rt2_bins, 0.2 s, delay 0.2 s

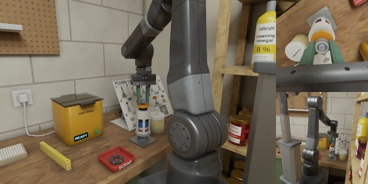R 434 -26 209, 0 0 -100, 12 99 0, 31. Base. Camera -262 316 417, 89 -40 -21, -41 -91 0

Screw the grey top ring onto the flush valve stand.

0 128 128 128 128 128 106 205 128 128 128
